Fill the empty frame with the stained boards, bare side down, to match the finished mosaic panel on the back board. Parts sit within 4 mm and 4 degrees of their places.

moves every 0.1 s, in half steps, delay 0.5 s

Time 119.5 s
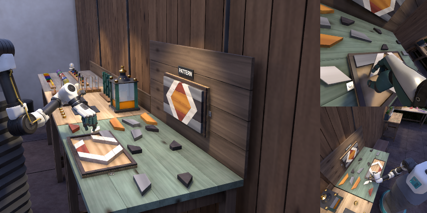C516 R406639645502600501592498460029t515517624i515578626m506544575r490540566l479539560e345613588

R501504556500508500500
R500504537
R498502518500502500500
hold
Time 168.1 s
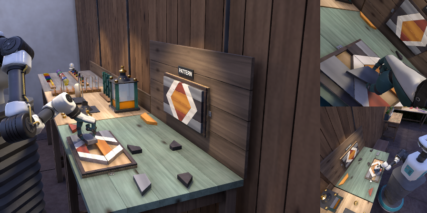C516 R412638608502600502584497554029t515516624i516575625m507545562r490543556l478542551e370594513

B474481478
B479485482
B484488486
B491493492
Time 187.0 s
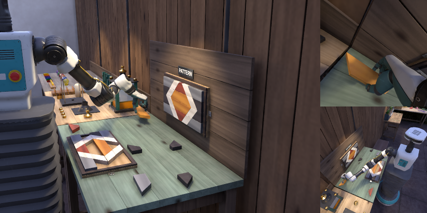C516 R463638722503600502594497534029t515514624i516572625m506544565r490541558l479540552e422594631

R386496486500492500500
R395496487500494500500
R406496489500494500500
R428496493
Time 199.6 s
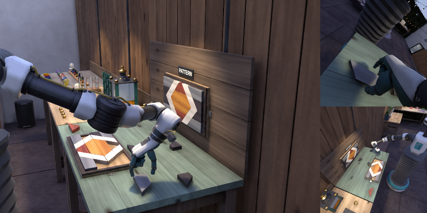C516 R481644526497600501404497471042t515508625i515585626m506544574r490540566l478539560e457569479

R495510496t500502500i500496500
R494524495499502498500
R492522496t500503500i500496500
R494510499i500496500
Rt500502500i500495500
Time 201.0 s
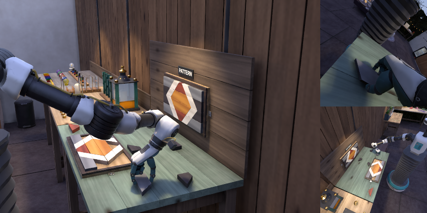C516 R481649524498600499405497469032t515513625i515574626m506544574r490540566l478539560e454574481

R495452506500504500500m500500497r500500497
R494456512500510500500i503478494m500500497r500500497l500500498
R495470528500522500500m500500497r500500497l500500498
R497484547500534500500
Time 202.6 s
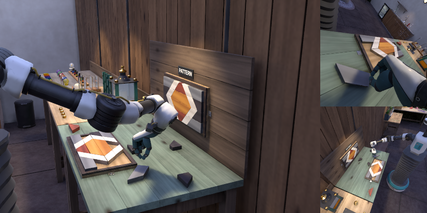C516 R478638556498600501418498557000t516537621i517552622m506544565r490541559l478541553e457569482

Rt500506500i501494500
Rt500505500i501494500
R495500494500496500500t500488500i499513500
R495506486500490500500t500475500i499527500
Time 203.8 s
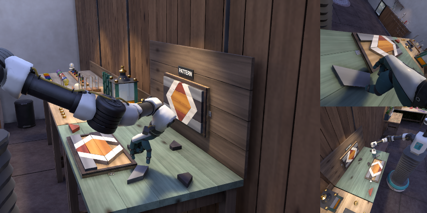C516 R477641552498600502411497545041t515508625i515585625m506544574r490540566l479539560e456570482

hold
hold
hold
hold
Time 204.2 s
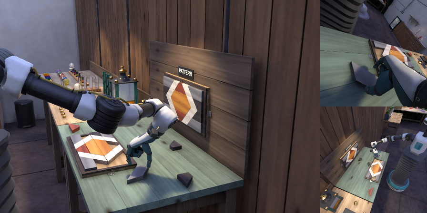C516 R476642544497600501403497523043t515507625i515586625m506544574r490540566l479539560e457569481

hold
R495524496500502500500t500504500i500495500
R494548495
R494544495t500504500i500495500
R496516498t500503500i500495500
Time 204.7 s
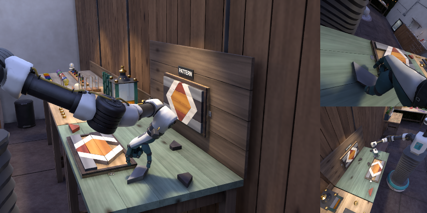C516 R476641544497600500402497521043t515507625i515586625m506544574r490540566l479539560e457570481

R497500500t500503500i500495500
Rt500503500i500495500
Rt500503500i500495500
Rt500499500i500495500
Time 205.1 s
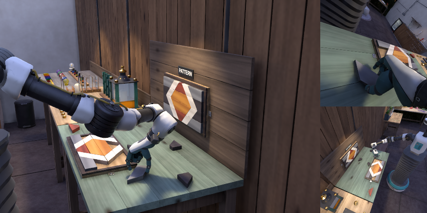C516 R475649543497600500403497522037t515511625i515581625m506544574r490540566l479539560e453574484

Rt500507499i500493499m500500499r500500499l500500499
Rt501516498i501486497m500500497r500500497l500500498
R498488497t501524496i502481495l501500497
R496478498m500500497r500500497
R499464498t502524496i503479495m500500497r500500497l501501497
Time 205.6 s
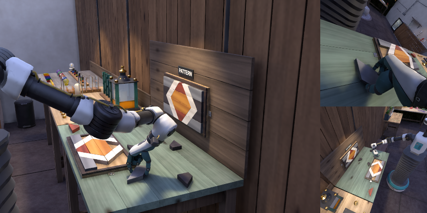C516 R476649543497600500402497522032t515512625i515574626m506544574r490540566l479539560e453575484

R497454500500502500500m500500497r500500497
R495450504500506500500m500500497r500500497l500500498
R492454506500510500500m500500497r500500497l500500498
R484470516500520500500
R478486528500532500500t502523495m500500497r500501498l500501498
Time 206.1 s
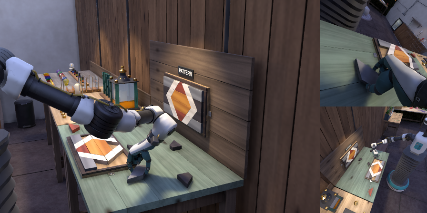C516 R475647543497600500402497522029t515515624i515573625m506544571r490540562l479539557e455573482

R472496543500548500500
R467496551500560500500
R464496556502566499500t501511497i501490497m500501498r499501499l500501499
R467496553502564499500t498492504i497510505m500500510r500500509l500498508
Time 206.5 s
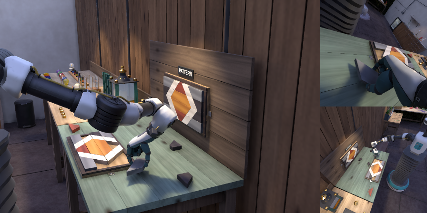C516 R475639544498600500404498527029t515515625i516573625m506544567r490540559l479540554e459566478

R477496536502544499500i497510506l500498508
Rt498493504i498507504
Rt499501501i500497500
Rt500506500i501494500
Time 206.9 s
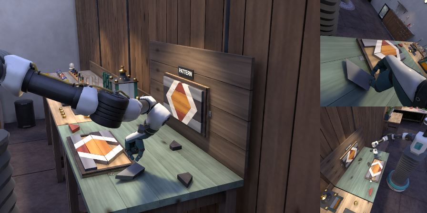C516 R470638553498600500418498557000t517537620i518553620m507544564r490541557l479541552e461561473

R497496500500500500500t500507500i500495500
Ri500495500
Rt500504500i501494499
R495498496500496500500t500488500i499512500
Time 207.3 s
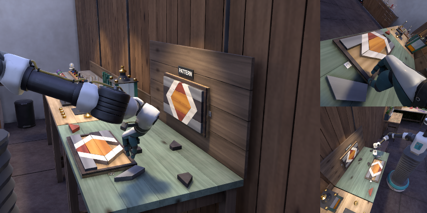C516 R466638559498600501435498576008t515530624i515561626m507544574r491541566l479539560e462560472

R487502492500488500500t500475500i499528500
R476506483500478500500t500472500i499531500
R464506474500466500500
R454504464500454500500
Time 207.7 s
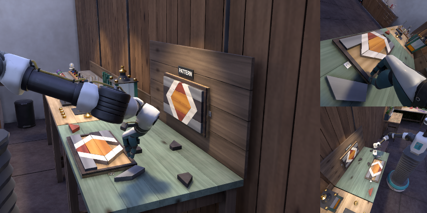C516 R466638559498600501435498576000t515537624i516554626m507544574r491541566l479539560e462559472

R447500457500442500500
R439498453500438500500i500501500
R438496451500436500500
R442496453500438500500
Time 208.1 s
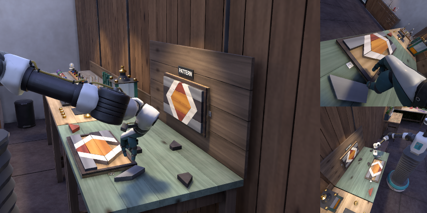C516 R464639557498600501427498568035t515513625i515581626m507544574r491541566l479539560e461561471

R447496457498442501500
R455496466498454501500
R466496477500466500500
R481496487500480500500
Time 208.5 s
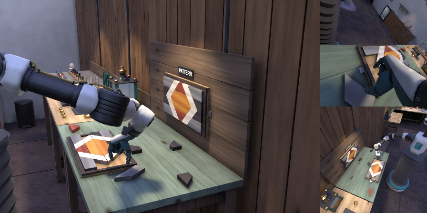C516 R453640548498600501407498536042t515507624i515585626m507544574r491541566l479539560e461561471

R491498494
hold
R497498500
hold
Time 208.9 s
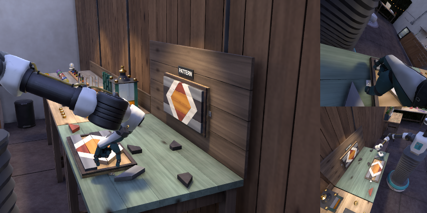C516 R444640541497600500400497500043t515507625i515586626m507544574r491541566l479539560e460565470

hold
hold
hold
hold
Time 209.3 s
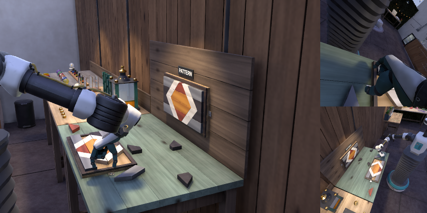C516 R442640539497600500400497494043t515507625i515586626m507544574r491541566l479539560e459566470

hold
B502500498
B506502493
R497498502 B513504484
B521506476
B528507467
B534508461
B539509454
B544511449
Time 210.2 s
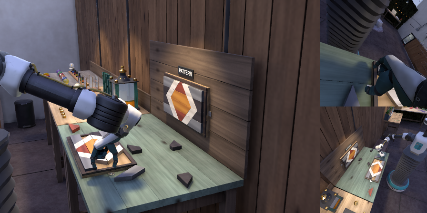C516 R443640539497600500400497495043t515507625i515586626m507544574r491541566l479539560e459566470

B548511444
B552512440
B553512438
B554512438
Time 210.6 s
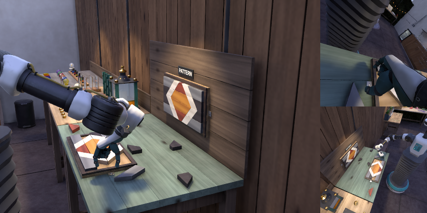C516 R446640541497600501400497506043t515507625i515586626m507544574r491541566l479539560e455566471

B553512438
B553512438
B550511441
B547510446
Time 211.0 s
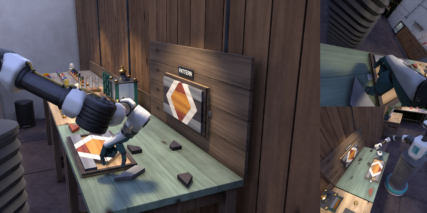C516 R453640543497600501403497522043t515507625i515586626m507544574r491541566l479539560e449566472

B543510450
B538509455
B532508462
B526506470
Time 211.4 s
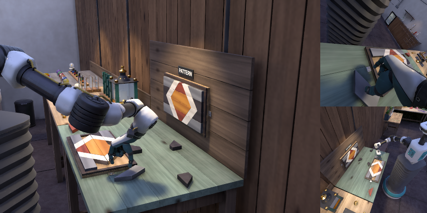C516 R460640543498600501408497540043t515507625i515586626m507544574r491541566l479539560e444566474

B519505478
B512503486
B505502494
hold
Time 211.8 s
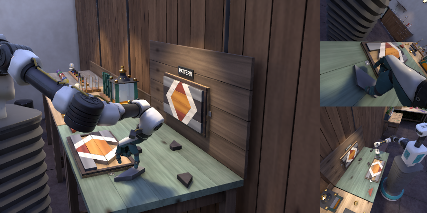C516 R466640543498600501415497552043t515507625i515586626m507544574r491541566l479539560e440566476

hold
hold
hold
hold
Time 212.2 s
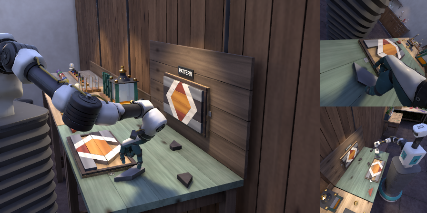C516 R469640542498600502418497557043t515507625i515586626m507544574r491541566l479539560e439566477

R501530509t500504500i500495500
R499558513498498501500
R497552512t500504500
R497522507t500504500i500495500
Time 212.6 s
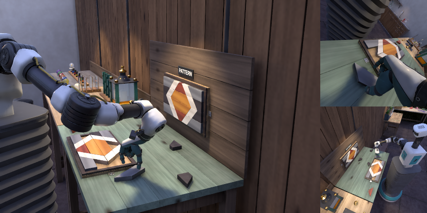C516 R468640542498600502418497557043t515507625i515586626m507544574r491541566l479539560e439566477

Ri500495500
Rt500503500i500495500
Rt500504500i500495500
R498498501t500504500i499498500
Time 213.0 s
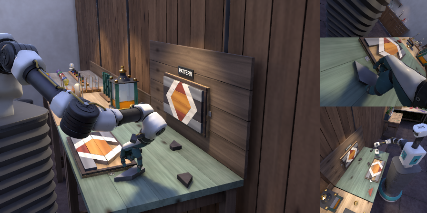C516 R468647544497600502418497557037t515510625i515581626m507544574r491541566l479539560e435578483

Rt501507499i501493499m500500499r500500499l500500499
R498496501t502515498i502485497m500500497r500500497l501500497
R498490501t502521496i503478494
R498480501i502479495m500500497r499500497l501501497
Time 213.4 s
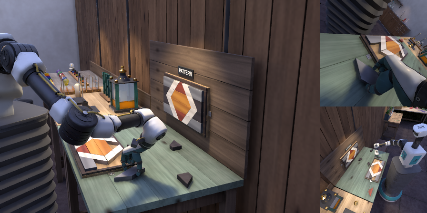C516 R469649544497600501417497556031t515514625i515576626m507544574r491541566l479539560e435579483

R498466501t501523496i502478495m500500497r499500497l501500497
R497456502m500500497l500500498
R498452504500504500500m500500497r500500497l500500498
R499456508500510500500
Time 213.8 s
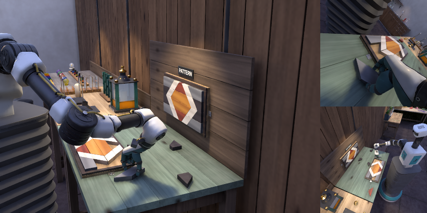C516 R469649544497600501417497556029t515515624i516574625m507544572r491541564l479539557e435578483

R498470518500522500500m500500497r500501497l500501498
R499486530500534500500
R498496541500550500500m500500497r500501498l500501498
R497498551500562500500
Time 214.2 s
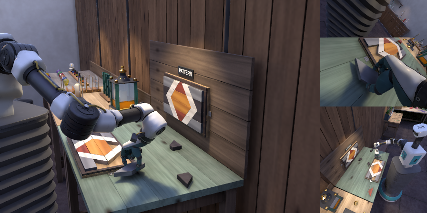C516 R468642544497600501418497557029t515515624i515574625m507544568r490540561l479539555e438571479

R497498554502568499500m500501498r500501498l500501499
R496498552500570497500
R495498551499570498500
R493498552500570500500
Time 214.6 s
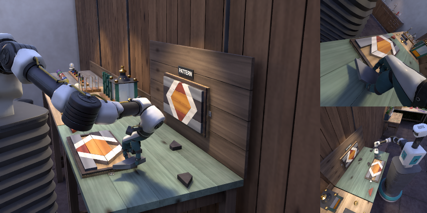C516 R469638549498600501432497574029t515516624i515574625m507544565r490541558l478540552e440564476

R492498550502570499500
R491498546502568499500
R490496544500568497500
R489496543500570497500
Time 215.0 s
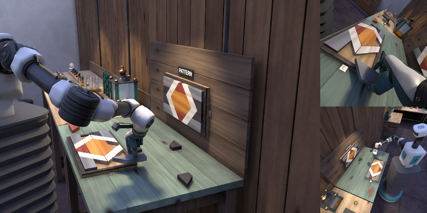C516 R468638559499600501473499596029t515516624i515574625m507545563r490542556l478541551e438561473

R486496539499572498500
R483498534499572498500
R478498528499572498500
R475500520499570498500
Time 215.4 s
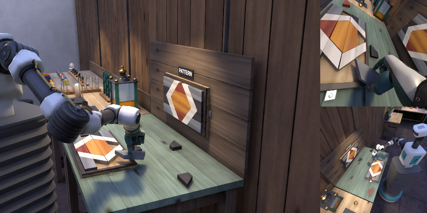C516 R467638568499600502519498598029t515516624i515574625m507545563r490542556l478541551e427578473

R471500511497566500500
R470502502497558500500
R472502495497546500500
R479504491497532500500
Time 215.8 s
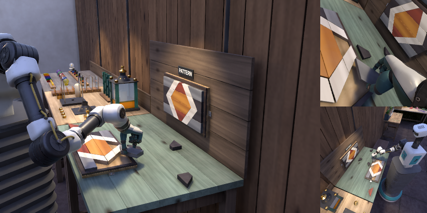C516 R464638575501600503563497578029t515516624i515574625m507545563r490542556l478541551e405603488

R485502493
R493500497498506501500
hold
hold
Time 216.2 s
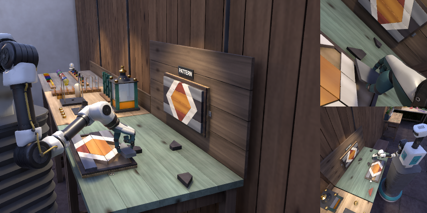C516 R459638575502600502588497547029t515516624i515574625m507545563r490542556l478541551e385613506

hold
hold
R501500502502500499500
R503504500503500500500
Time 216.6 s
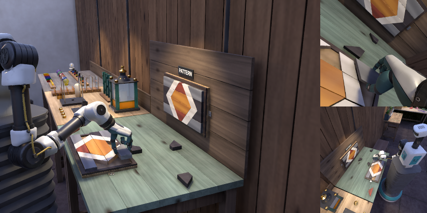C516 R457639574502600501591498540029t515516624i515574625m507545563r490542556l478541551e381613508

R503506500
R501506502
R500508503
R497512502
R494510502
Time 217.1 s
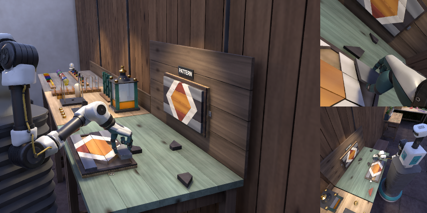C516 R457639574502600501591498540029t515516624i515574625m507545563r490542556l478541551e382613507

R494510502
R496510501
R498512501
R498510501
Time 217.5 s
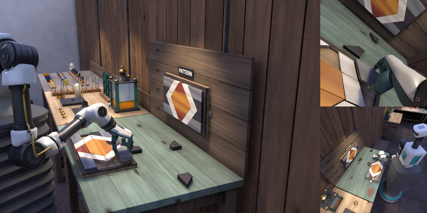C516 R458641574501600502591498540029t515516624i515574625m507545563r490542556l478541551e381613507

R501508502
hold
hold
hold
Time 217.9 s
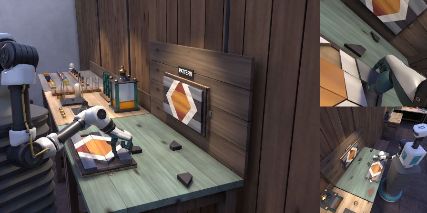C516 R457644574501600502591498540029t515516624i515574625m507545563r490542556l478541551e380613506

Rt500517497i502483496r500501500
Rt500506499i501494499
Rt500499500i500501500r500499500
R500494503t500497500i500503500r500499500
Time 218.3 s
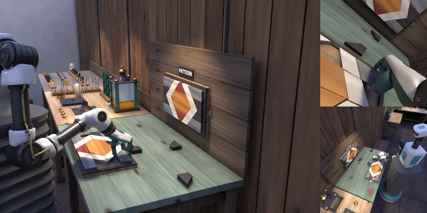C516 R457646574501600502591498540030t515515624i515574625m507545563r490543556l478541551e380613506

R500482503t500495500i500505500
R505470506t500491500i500512500m500499505r500499502l500499501
R519468516t500494500i500509500m500498507r500499506l501498505
R537474528t500498500m500498508l500499504
R556484541m500500506
R572492552t500502500r500500502l500500502
R582496559m500501502r500500502
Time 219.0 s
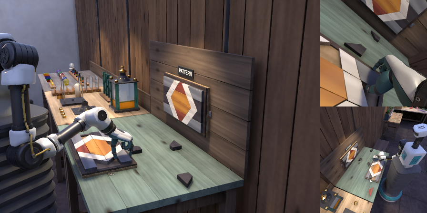C516 R458643574501600502591498540039t515509625i515581625m507545564r490541557l478541552e381613507

R584498562r500500502
R587496563500498497500r500500502l501500502
R587496563r500500502
R586496561
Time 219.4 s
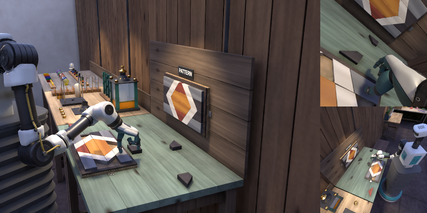C516 R468640581501600502591498540043t515507624i515586625m507543573r490541562l478540556e392613514

R586496561l500500501
R586496561499500498500
R585496560
R578502557
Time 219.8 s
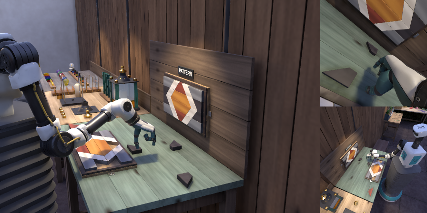C516 R485640593502600502591498541042t515508624i515586625m507544574r490541565l479539558e406610528

R568508550
R551514537500498497500
R533516525
R514514512
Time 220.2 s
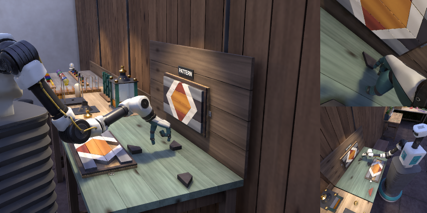C516 R503640606502600501591498541042t515508624i515586625m507544574r490541566l479539559e418602544

hold
R497498500
hold
hold
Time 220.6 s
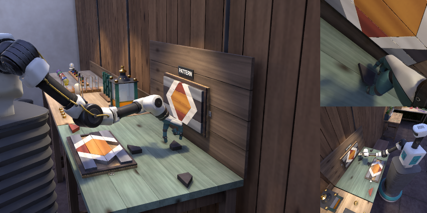C516 R515643613502600501591498542042t515508624i515586625m507544574r490541566l479539559e426592556

R496514501t500504500i500495500
R494530499
R494528499i500495500
R497510500t500503500i500495500
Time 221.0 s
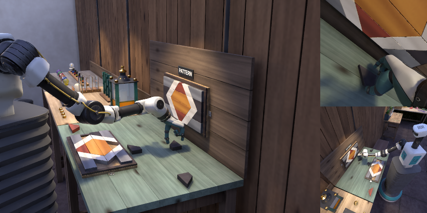C516 R516644614503600501591497542042t515508624i515586625m507544574r490541566l479539559e427591557

Rt500503500i500495500
R497496500t500503500i500495500
Rt500504500i500495500
Rt500504500i500495500
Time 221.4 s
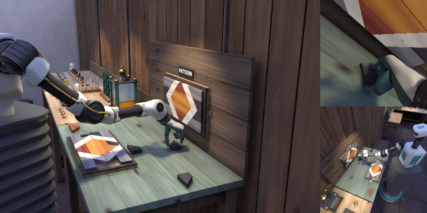C516 R515649614502600501591497542037t515511625i515581625m507544574r490541566l479539559e426590558

hold
Rt501513499i501488498m500500498r500500498l500500498
R497488500t502521496i502480495m500500497r500500497
R497478500t502522496i503479495m500500497l501500497
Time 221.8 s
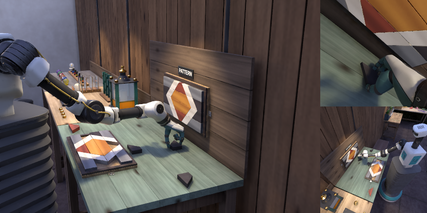C516 R515649614503600501591497542031t514514625i515575626m507544574r490541566l479539559e426590558

R499464498t502524495i503477494m500500497r500500497
R496456498m500500497r500500497l501501498
R491452494m500500497l500501498
R485456489m500500497r500500497l500500498
R472470478m500500497l500500498
R455486468m500500497r500501497l500501498
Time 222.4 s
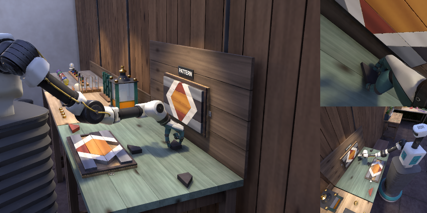C516 R515647614503600501591497542029t515516625i515574625m507544571r490541563l479539557e426591557

R433496452
R421496441500502500500m500501498r499501498l500501498
R412496435
R411496434
